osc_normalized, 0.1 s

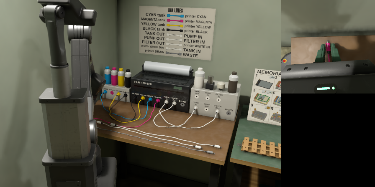R 519 91 31, 17 47 -87, 94 -35 0, 15. Camera -968 -224 737, 93 -1 -37, -1 -100 0

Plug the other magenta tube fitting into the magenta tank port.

[0.004, -0.002, -0.032, 0.000, 0.000, 0.000, 0.72]
